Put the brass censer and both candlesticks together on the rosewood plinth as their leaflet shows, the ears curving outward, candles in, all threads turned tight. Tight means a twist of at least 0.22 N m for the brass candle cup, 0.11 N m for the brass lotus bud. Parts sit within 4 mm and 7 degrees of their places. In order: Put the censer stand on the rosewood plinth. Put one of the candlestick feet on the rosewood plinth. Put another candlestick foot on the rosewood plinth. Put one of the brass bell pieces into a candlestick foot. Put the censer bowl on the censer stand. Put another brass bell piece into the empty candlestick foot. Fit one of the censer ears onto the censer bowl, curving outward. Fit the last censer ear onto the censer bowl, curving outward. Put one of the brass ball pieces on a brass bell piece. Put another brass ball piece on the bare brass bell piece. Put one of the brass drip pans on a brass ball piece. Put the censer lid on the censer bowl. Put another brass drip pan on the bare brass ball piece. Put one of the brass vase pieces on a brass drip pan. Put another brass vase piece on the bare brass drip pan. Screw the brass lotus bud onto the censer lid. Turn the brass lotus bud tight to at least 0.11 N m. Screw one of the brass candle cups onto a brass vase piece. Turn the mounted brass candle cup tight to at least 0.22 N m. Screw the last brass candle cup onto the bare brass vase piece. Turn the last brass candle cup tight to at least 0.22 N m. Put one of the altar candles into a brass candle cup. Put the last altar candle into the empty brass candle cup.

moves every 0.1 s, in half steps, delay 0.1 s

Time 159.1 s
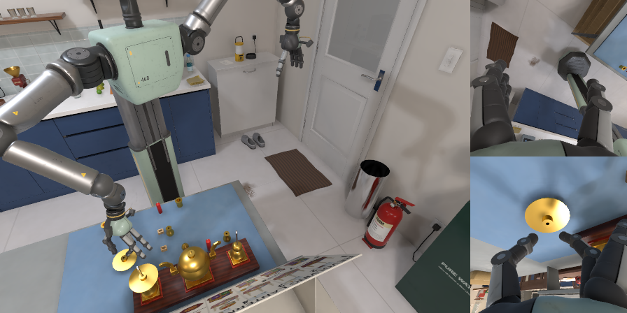C539 R393703373495593463599499485035t500473645i523603629m500525647r477602630e344581383 L562593528500600500432500427126t500576645i523426647m500426647r477426647e506504579

R498542500
R500530500
R498516500
hold
Rm500499500
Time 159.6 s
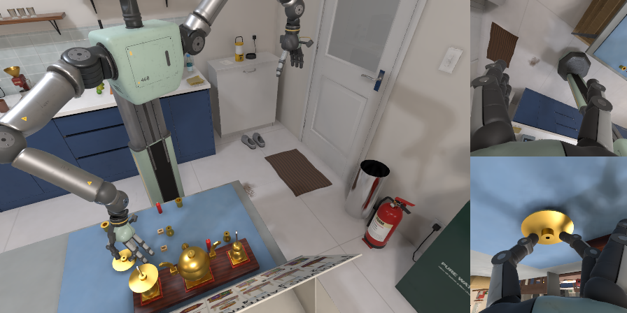C539 R393712373495593463599499485034t500474645i523603629m500525647r477602630e348586382 L562593528500600500432500427126t500576645i523426647m500426647r477426647e506504579

Rt500499500
R498500502t500499500
hold
Rt500503500m500496500
Rt500505500m500495500
R498500500500498500500m500495500
Rt500505500m500495500
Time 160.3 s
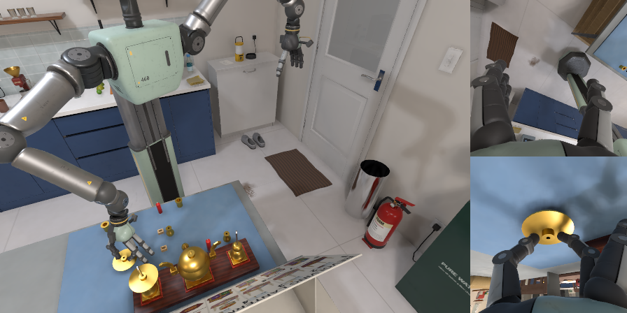C539 R393712373495593463599500486026t500477645i523603629m500521647r477602630e348586382 L562593528500600500432500427126t500576645i523426647m500426647r477426647e506504579

Rt500505500m500495500
Rt500505500m500495500
R498500502t500505500m500499500
R498500502t500503499m500494498
Rt500510496i500498502m500482493r500498502
R498500500500498500500t500517492i500494505m500471485r500495504
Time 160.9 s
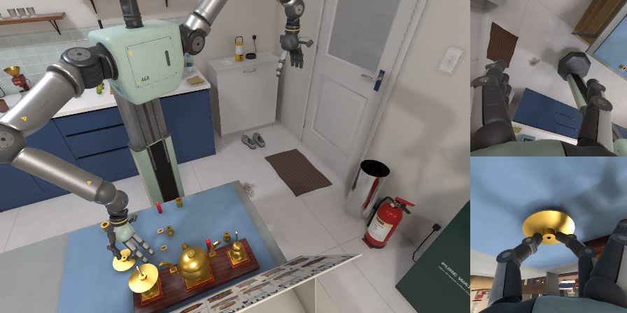C539 R393712373495593463599500486019t500482645i523602629m500518647r477602630e348586382 L562593528500600500432500427126t500576645i523426647m500426647r477426647e506504579

R498500500t500514494i500492507m500476489r500492507
Rt500507497i500493506m500486494
Ri500494505r500494505
Ri500494504r500493505
Rt500508497i500495503m500486495r500495503
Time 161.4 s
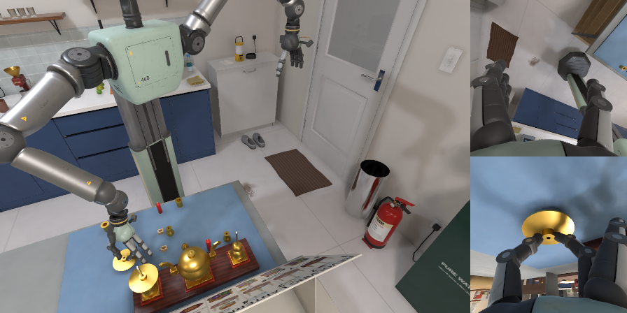C539 R393712373495593463599500487017t500482644i523593637m500516646r477593637e348586382 L562593528500600500432500427126t500576645i523426647m500426647r477426647e506504579

R498500502500498498500
Ri500495503
Rt500509497i500494504m500484494r500503498
R498498500t500511496i500494504m500481492
R498494500t500513495i500496502m500478490
